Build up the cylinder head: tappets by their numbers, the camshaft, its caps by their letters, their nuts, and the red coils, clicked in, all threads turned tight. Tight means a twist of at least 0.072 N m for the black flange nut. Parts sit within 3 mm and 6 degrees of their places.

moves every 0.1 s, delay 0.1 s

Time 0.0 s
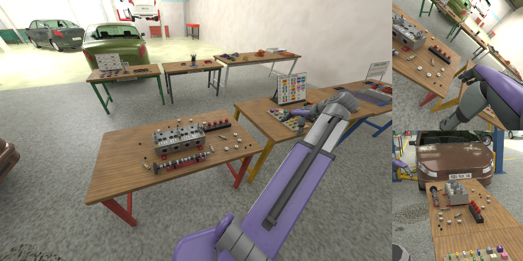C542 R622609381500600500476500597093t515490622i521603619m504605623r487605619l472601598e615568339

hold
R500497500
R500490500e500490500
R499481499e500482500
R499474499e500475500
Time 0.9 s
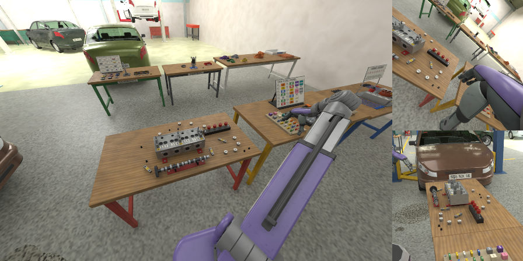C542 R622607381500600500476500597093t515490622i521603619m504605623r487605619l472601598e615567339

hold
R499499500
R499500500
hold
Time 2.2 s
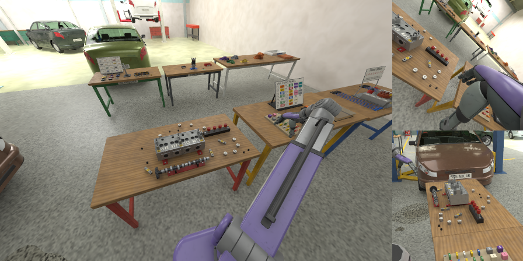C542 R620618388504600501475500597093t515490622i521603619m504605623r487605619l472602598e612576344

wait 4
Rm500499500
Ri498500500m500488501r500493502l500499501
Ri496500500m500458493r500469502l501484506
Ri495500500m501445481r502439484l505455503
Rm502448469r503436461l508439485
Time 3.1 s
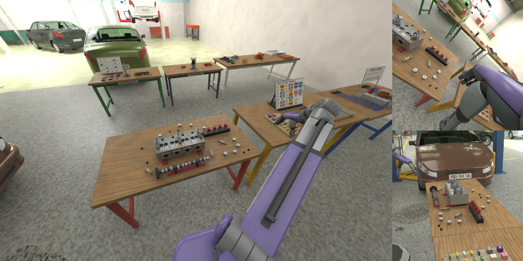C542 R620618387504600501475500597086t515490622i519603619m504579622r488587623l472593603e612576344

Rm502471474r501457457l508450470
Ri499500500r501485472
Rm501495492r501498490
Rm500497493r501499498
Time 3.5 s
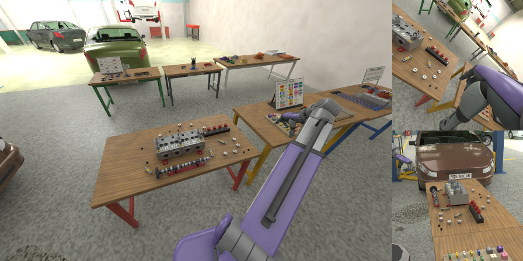C542 R620618387504600501475500597066t515490622i516603619m506539593r491532580l479535578e612576344

R498496502500500499500t500504500i500497501m500498495r501499498l502498494
R496492507501500498500t500507500i500494502
R492498514501499497500t500510500i500491503r500500499
R488515522501499495500t500511500i500490503
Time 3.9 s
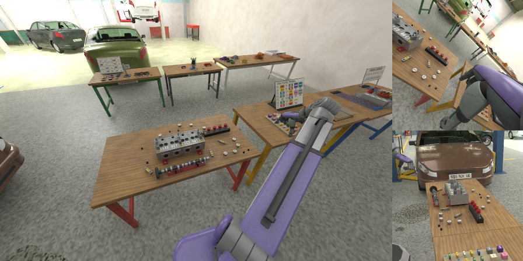C542 R619616389506600501475500597058t515495622i516599620m506536587r492531578l481533571e610575346

R485532527501499494500t500511500i499490502l501500500
R484542529502499494500t500511500i499489502
R484546529502499494500t500510500i500490501
R484548529503499494500t500508500i500495501
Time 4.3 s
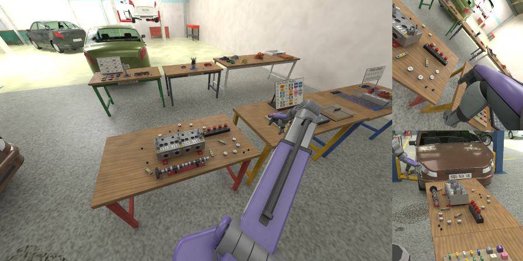C542 R614629400513599503474501596038t515508622i515587623m506536587r491531578l481532571e603588355

R484548529503499494500t500503500i500498500
R485548529503499494500t500506500i500487500m500499498r500500498l501500499
R485548530502499493500t500494500i500499500m501500500r500500499l501500500
R484548530502499493500t500497500i500501500m500501500r499500500
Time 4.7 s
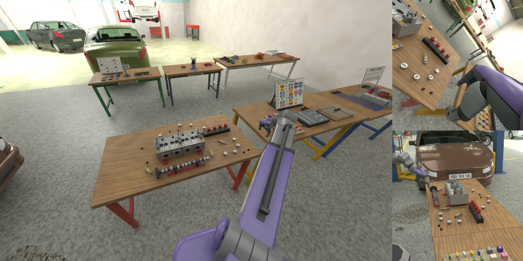C542 R609646411520598505472500596029t515514622i515581623m506536587r491531578l482532570e597600361

R484548529502499494500t500499500i500505500m500501501r500500501
R484549529503499494500
R485548529503499494500
R484548529503499494500
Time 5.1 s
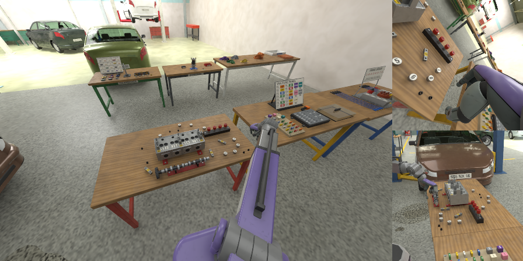C542 R603666423528596508471501596031t515513622i515581623m506537587r491531578l482532570e589617371

R485548528502499494500
R485548528502499494500
R485548529502499494500
R485548528503499494500
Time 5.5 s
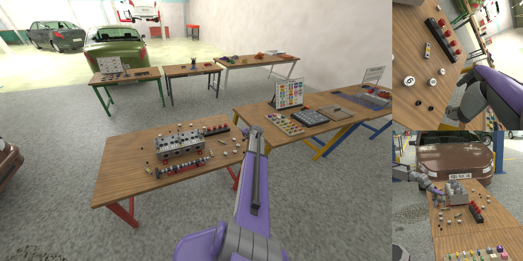C542 R597688436537592511470501595030t515514622i515581623m506537587r491531579l482532571e580638383

R487545525503499495500
R489537519502499496500
R494525512
R497511505
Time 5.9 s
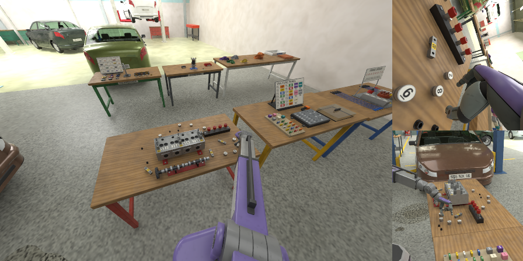C542 R592705445543589514469500595030t515514622i515581623m506537587r491531579l482532571e575652390

hold
hold
R500499499
hold
R493495497
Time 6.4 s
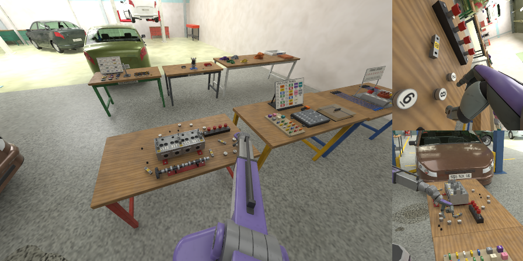C542 R592706446543589514469500595030t515514622i515581623m506537587r491531579l482532571e575653390

R481486494
R467478490
R456475487
R449475485
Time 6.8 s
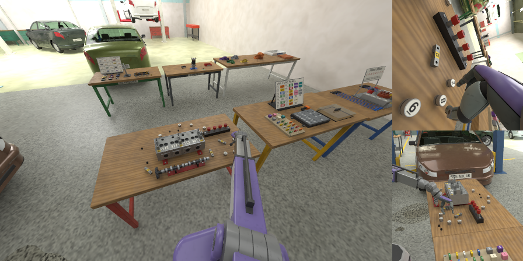C542 R580699443543589514469500595030t515514622i515581623m506537587r491531579l482532571e565647387

R447476485
R446476485
R446478485
R446478485
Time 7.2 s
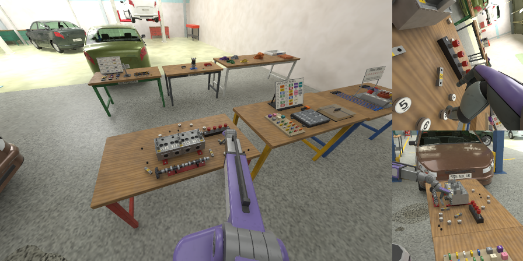C542 R559690437543589514469500595030t515514622i515581623m506537587r491531579l482532571e547639380

R446478485
R446478485
R446478484
R446478484
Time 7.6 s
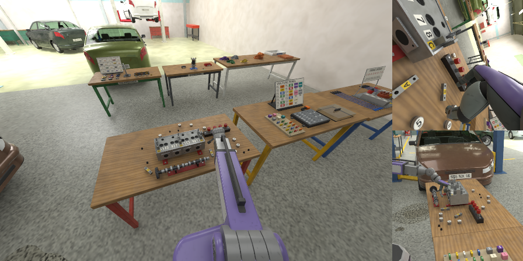C542 R537681431543589514469500595030t515514622i515581623m506537587r491531579l482532571e528632374

R447478485
R446478485
R447479485
R446478485
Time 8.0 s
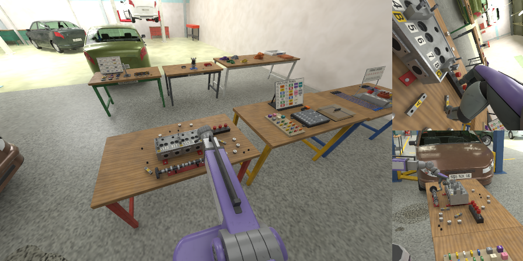C542 R516673425543589514469500595030t515514622i515581623m506537587r491531579l482532571e511625368

R447478485
R447478485
R448479485
R454483487
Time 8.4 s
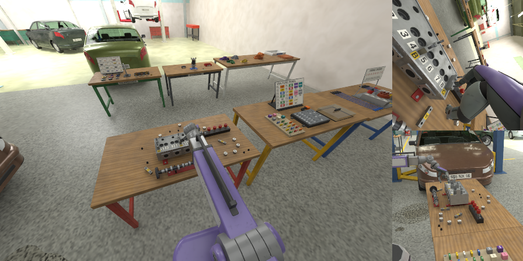C542 R494664420543589514469500595030t515514622i515581623m506537587r491531579l482532571e493618364

R464491489
R478497493
R491499497
hold
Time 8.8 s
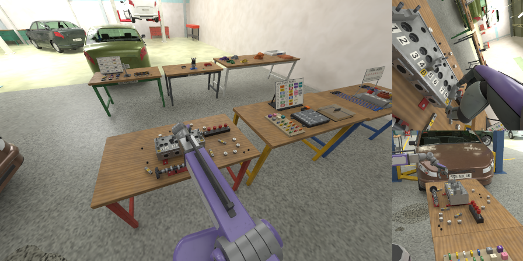C542 R483662417543589514469500595030t515514622i515581623m506537587r491531579l482532571e485616361

hold
hold
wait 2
R503500499
hold
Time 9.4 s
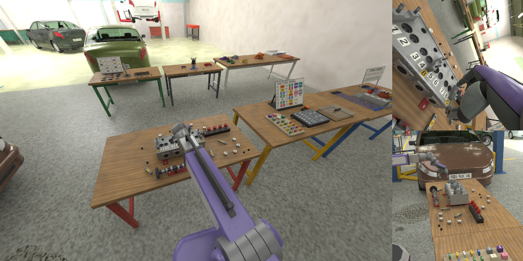C542 R484662417543589514469500595030t515514622i515581623m506537587r491531579l482532571e485616362

hold
R501499500
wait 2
R512495502
R524493506
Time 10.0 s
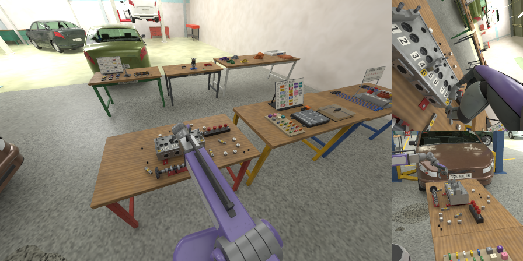C542 R485662417543589514469500595030t515514622i515581623m506537587r491531579l482532571e486616362

R539500510
R549511512
R555519514
R555521514
